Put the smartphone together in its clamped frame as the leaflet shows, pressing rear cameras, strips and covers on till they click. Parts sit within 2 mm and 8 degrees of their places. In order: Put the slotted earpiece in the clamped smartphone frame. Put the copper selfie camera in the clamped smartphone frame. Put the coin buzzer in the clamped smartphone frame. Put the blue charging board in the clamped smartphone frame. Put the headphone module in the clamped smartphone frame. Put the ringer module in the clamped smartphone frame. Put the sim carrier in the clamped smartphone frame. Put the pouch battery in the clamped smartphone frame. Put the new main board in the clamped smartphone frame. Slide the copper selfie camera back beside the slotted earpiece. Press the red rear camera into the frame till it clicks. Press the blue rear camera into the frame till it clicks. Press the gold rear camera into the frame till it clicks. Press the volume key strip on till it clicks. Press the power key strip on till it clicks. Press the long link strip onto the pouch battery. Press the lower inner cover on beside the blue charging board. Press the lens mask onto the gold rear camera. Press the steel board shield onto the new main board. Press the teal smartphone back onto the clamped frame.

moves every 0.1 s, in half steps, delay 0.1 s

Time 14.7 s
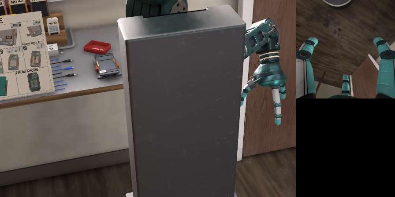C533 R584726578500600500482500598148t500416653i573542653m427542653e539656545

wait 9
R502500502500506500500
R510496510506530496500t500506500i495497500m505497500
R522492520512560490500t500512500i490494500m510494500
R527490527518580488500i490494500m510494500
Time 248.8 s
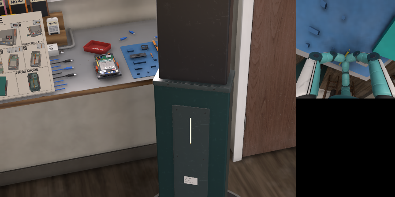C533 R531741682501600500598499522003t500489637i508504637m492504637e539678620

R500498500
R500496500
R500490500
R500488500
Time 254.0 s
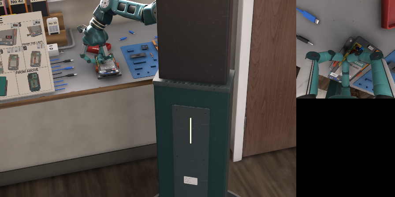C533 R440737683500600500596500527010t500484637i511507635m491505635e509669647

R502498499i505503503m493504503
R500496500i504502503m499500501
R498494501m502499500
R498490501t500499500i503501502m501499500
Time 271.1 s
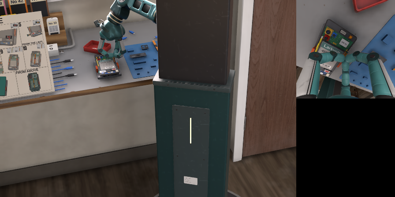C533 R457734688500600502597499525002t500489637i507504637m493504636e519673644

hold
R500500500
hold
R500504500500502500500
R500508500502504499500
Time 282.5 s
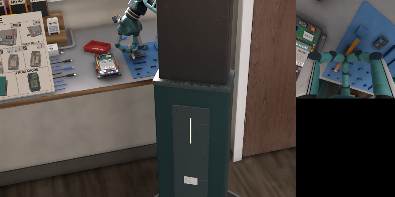C533 R469735694501600501598499522009t500488636i511506636m489507636e524674644

R414494423
R424494434
R436496446
R458502463
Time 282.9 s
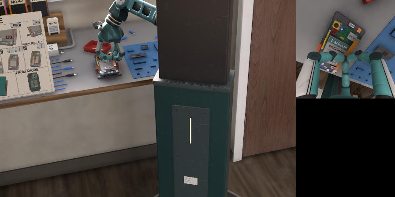C533 R453734680500600501597499522009t500488636i511506636m489507636e520674640

R475508476
hold
R497502499
hold
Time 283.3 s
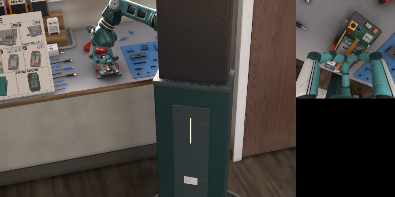C533 R449735677500600500597500522009t500488636i511506636m489507636e518674640

R500500500
hold
R502504499
R502508499
R502508499500498500500
R500506500
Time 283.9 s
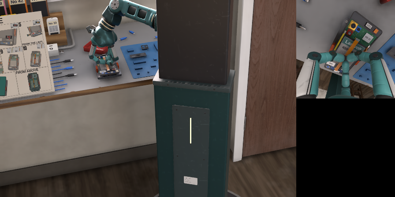C533 R449736677500600500597500523009t500488636i511506636m489507636e519674640

R500506500
hold
hold
Rt500503498i495497497m506497496
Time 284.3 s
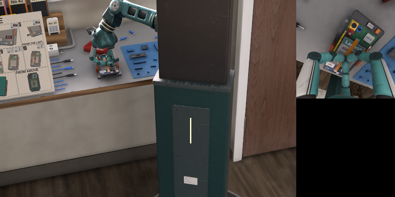C533 R450737677500600500597500523009t500488636i511506636m489507636e519674640

Rt500501500i498499499m502499499
Rt500499500i501500500m499500500
R500498500i501501500m499501500
R500496500
R500494500t500499500
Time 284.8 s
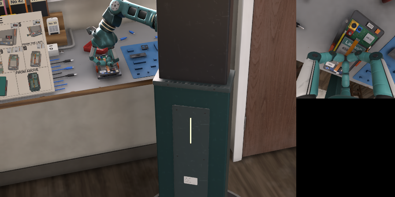C533 R449737677500600500597500523010t500487636i511506636m488507637e519674640

R500492500t500502501i497499500m503499500
R497496499t500504501i496497500m504497500
R496498497
R496502497499500498500t500505500i496497500m505497500
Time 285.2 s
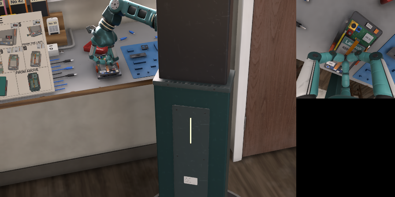C533 R449735677500600500597500523007t500488637i510506637m489506637e518674640

R497504499t500505500i496497500m505497500
R500506500t500505500i496498500
Rt500503498i496498497m504498497
R502506499t500505496i493496495m507496495
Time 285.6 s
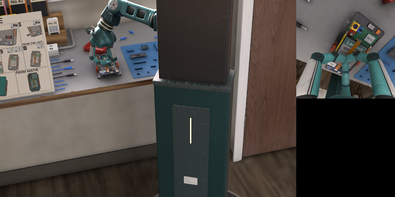C533 R449736676500600500597500523000t500492638i507504638m493504638e518674640

Rt500507495i491495493m509495493
Rt500507495
hold
Rt500508494i489494492m511494491
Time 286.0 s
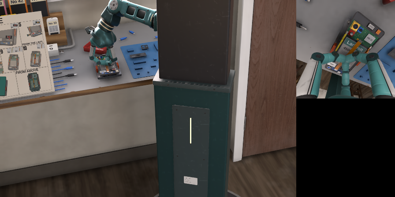C533 R449736676500600500597500523000t500493637i506503637m493504637e518674640

R502508499t500514489i482490484m518489483
R502510499t500520482i475486473m525486472
R502512499i475486472
R502516499
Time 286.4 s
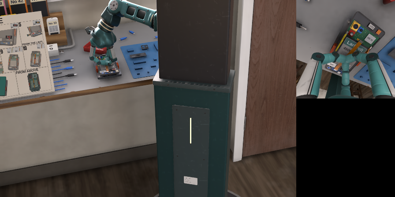C533 R449736676500600500597500523000t500494636i506503636m494503636e518674640

hold
R501512502i475486473
R501508502
R501504502
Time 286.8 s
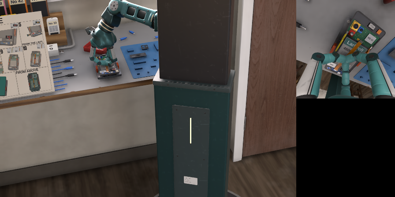C533 R449736676500600500597500523000t500494636i506503636m494503636e518674640

R501498502
R501494502
hold
R502500499
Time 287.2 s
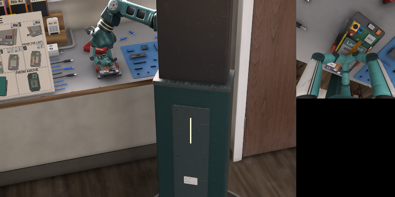C533 R449736676501600500597499523000t500494636i506503636m494503636e518674640

R501504497
hold
R500502500
Rt500518484i476486475m523487475
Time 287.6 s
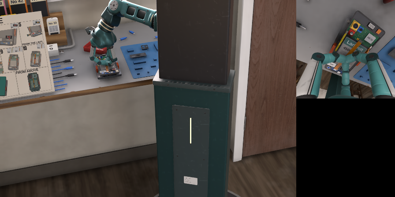C533 R449736676501600500597499523000t500494636i506503636m494503636e518674640

Rt500514488i481489481m519489481
Rt500510491i485492486m515492486
Rt500506494i490494491m510494491
R500496500t500502497i496497496m504497496
R501490502t500500499i499499498m501499498
R509486509500496500500t500497499i502501499m498501499
R521484516500490500500t500491500i507504500m493504500
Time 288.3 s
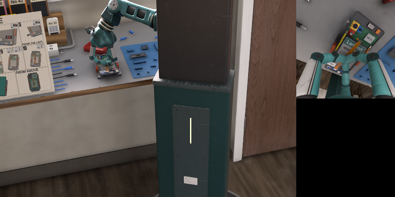C533 R449735676500600500597500523000t500492636i506504636m493504636e518674640

R540488532500482500500t500488501i511506501m490506501
R556494547500474500500t500490501m491505501
R568498558500468500500t500496500i506503501
R573496565500464500500i502501500m498501500
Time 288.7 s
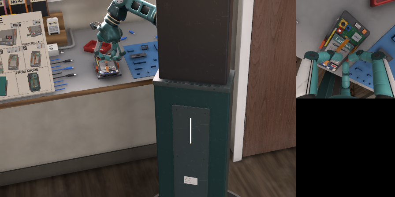C533 R457733682500600500594500535019t500481637i515509636m485509637e520674642

R573496565499464498500
R569496560499466498500t500501500i499500500m501500500
R559498549499472498500
R549500541500478500500
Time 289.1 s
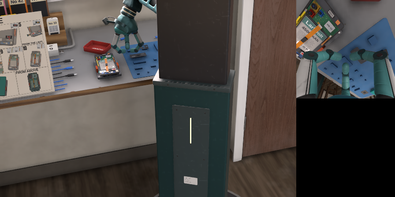C533 R473732697500600500580500560022t500481636i517510636m483510637e522671652

R533506526501484497500
R518512514501492497500t500501500i499499500m501499500
R506510504
R501504502500500500500
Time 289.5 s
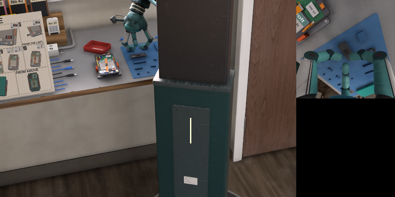C533 R479733701500600500574500567021t500481636i516509636m484509637e523670655

hold
R500500500
R500502500
R502514499500498500500
R502526499
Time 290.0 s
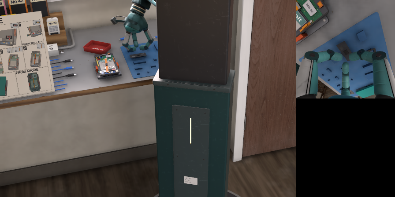C533 R479735702500600500574500568019t500482636i515509636m485509637e523670655

R502530499500498500500
R502528499
R500522500
R500514500
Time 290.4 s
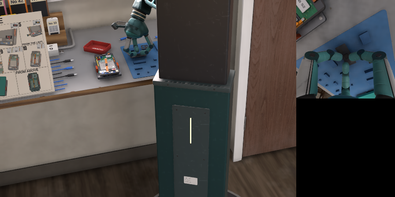C533 R480740701500600500573500568019t500482636i515509636m485509637e522670656

R500508500
hold
hold
Rt500502500i498499500m502499500
Rt500504500i496498500m504498500
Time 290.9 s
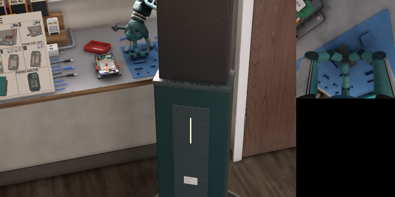C533 R480742702500600500573500568019t500483636i515509636m485509636e522670656

Rt500504500
Rt500504500i496498500m504498500
Rt500504500i496498500m504498500
Rt500500499i499499499m501499499
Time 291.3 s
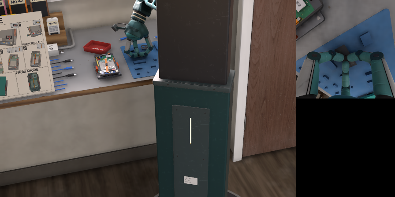C533 R480742702500600500573500568011t500486637i512507637m488507637e522670656

Rt500502498i496498497m504498497
Rt500502497i495497496m505497496
Ri496497497
R500498500
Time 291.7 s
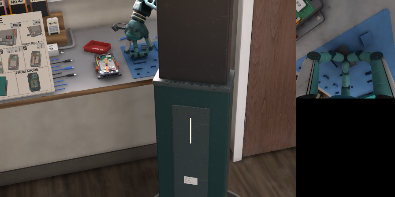C533 R480742702500600500573500568012t500486636i512507637m488507637e522670656

R500496500
R500490500
R500486500
R500486500
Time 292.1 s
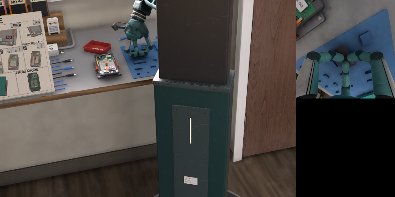C533 R480740701500600500573500568012t500486636i512507637m488507637e522670656

R500488500
hold
hold
hold
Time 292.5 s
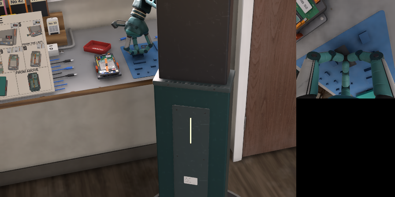C533 R480739701500600500573500568012t500486636i512507637m488507637e523670656

R489496486t500504498i494496495m506496495
R476490469i493496495m507496495
R462488447
R451490430t500504497
R442490417
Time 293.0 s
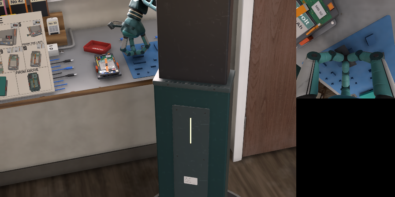C533 R474737694500600500573500568011t500486636i512507637m488507637e522672649

R438488412499500498500
R437488410
R440488416500502500500
R449492427
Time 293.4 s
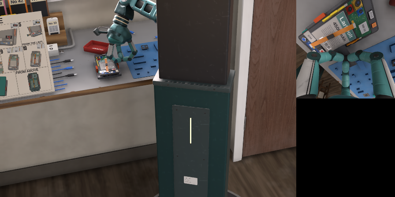C533 R461734675502600500573498568011t500486636i512507637m488507637e520674641

R459494442
R472500460500500500500
R484506476
R493508490
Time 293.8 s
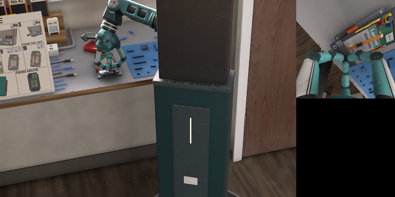C533 R453734664502600501574498568011t500486636i512507637m488507637e519674638

hold
hold
hold
R500502500
R500506500500498500500
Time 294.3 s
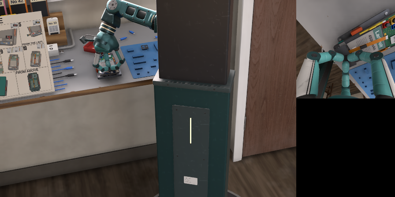C533 R452734664502600501574498568011t500486636i512507637m488507637e519674638

R500508500501498497500
R500508500
hold
R500502500
